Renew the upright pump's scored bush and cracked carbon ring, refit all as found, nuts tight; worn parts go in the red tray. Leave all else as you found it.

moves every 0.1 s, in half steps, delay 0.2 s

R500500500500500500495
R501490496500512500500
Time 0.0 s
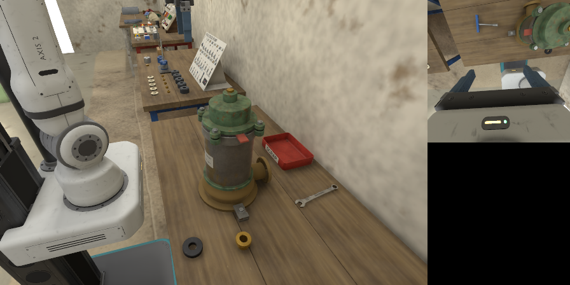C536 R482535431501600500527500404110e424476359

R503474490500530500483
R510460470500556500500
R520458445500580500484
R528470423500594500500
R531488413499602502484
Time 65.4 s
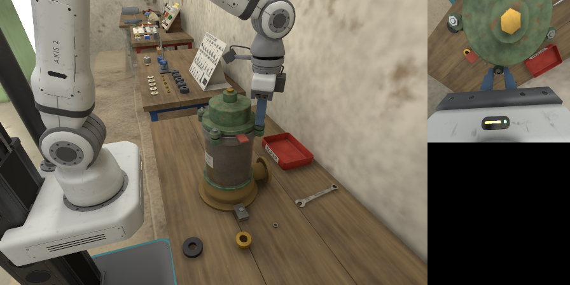C536 R533575375500600500530500595022e449480361

R500500500499614502500
R500500500500616500500
R500500500500616500500
R498500499500616500500
R500500500499614502500
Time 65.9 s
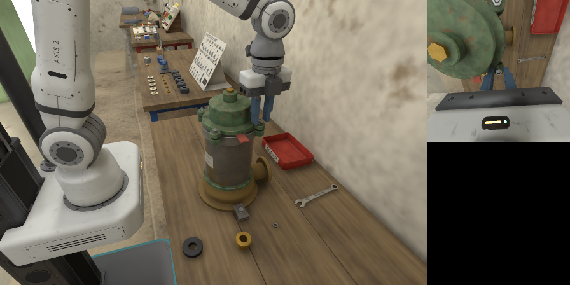C536 R534575375501600500596499527022e449480361

R500500500500614503500
R500500500502616501500
R500500500500616500500
R500498500499614502500
R500500500499614502500
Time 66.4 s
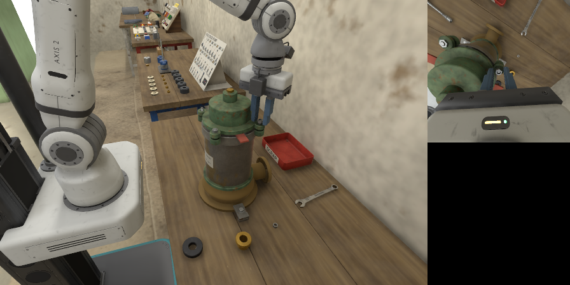C536 R534575374500600500572500431022e449480361

R500500500500616500500
R500500500500616500500
R500498500500616500500
R500500500500616500500
R500500500500614500500
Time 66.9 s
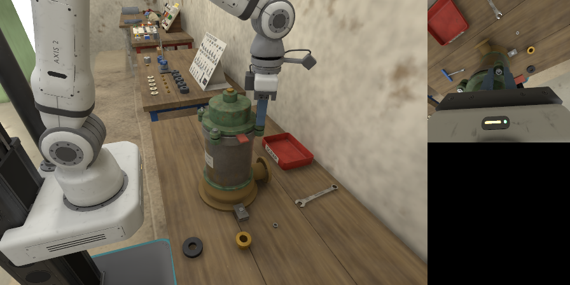C536 R534575375500600500477500403022e449480361

R498500499502614501500
R500500500500616503500
R500500500499616502500
R500500500500614500500
R500498500500614500500
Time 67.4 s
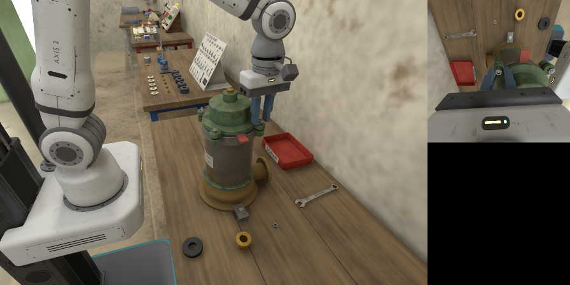C536 R534575374500600500404500471022e449480361

R500498500500616500500
R500500500499616502500
R500500500499608502478
R500500500500568500500
R499500502500526500500
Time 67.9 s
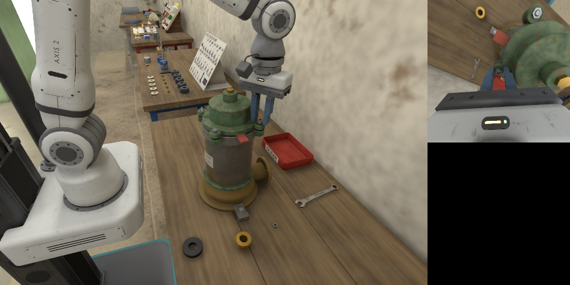C536 R534575374500600500426500567022e449480361

hold
R498498499500500500500
hold
R498498499500492500500
R498498499500450500500
R498498499500404500500
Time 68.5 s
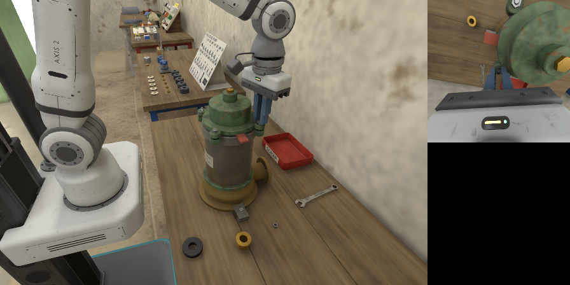C536 R534575375500600500442500581012e449480361

R498498499501380498500
R498498499501374498500
R498498499500374500500
R498498499500374500500
R500498500501376498500
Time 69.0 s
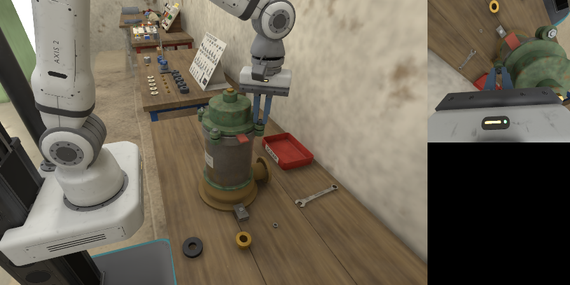C536 R534575375500600500401500516012e449480361

R500498500500376497500
R500498500500376497500
R500498500500376500500
R500498500500376500500
R500498500501376498500
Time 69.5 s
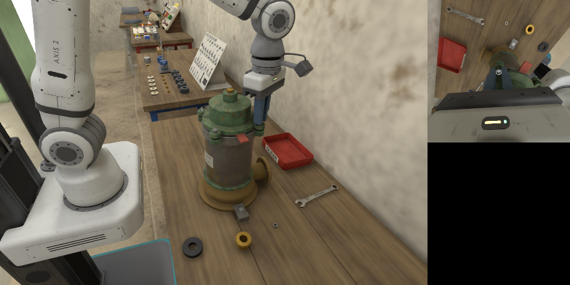C536 R534575375500600500443500418012e449480361

R500498500501376498500
R500498500501376498500
R500498500501376498500
R500498500501376498500
R500498500501376498500
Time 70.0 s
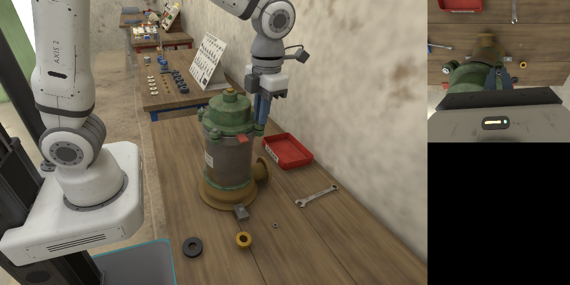C536 R534575374500600500549500413012e449480361

R499498502501376498500
R499498502501374498500
R499498502501374498500
R499498502501376498500
R499498502501376498500
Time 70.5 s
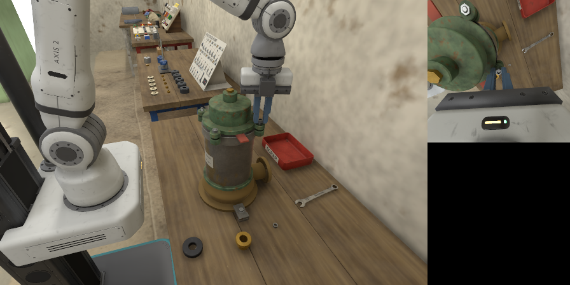C536 R534575374500600500600500507012e449480361

R499498502501376498500
R499498502501384498510
R499498502501426498500
R499498502500470500500
hold
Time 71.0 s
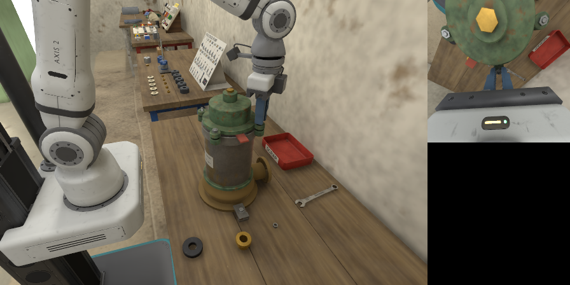C536 R534575374500600500539500592012e449480361

hold
hold
R498500499
hold
hold
R500500500500550500500
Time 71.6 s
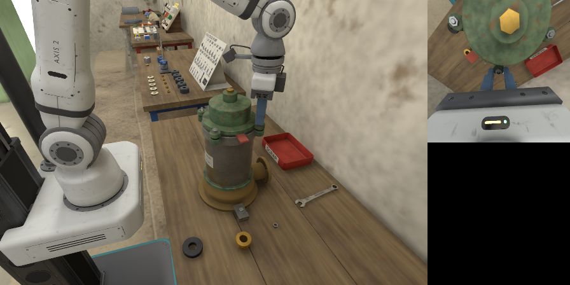C536 R533575375500600500527500596022e449480361

R500500500500598500500
R500500500500620500500
R500500500500622500500
R500500500499624502500
R500500500499622502500
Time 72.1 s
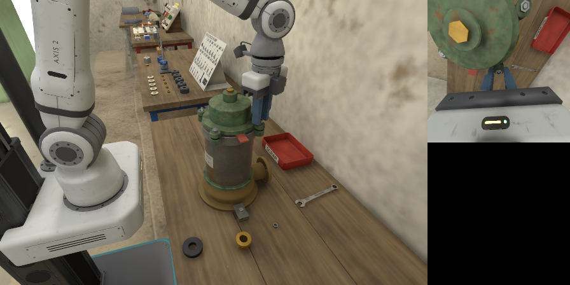C536 R533575375500600500581500559022e449480361

R500500500500622500500
R500498500500622500500
R500498500500624500500
R500500500500622503500
R500500500500622503500
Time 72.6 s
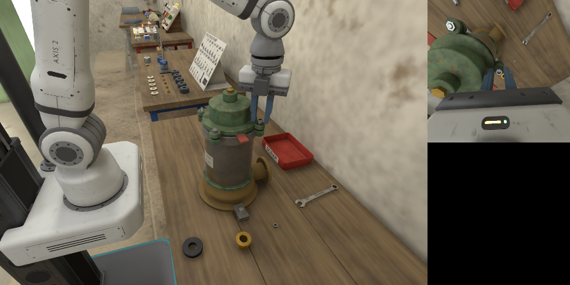C536 R534575375501600500589499454022e449480361

R500500500500622500500
R500500500500622500500
R498500499500622500500
R500500500499624502500
R500500500499624502500
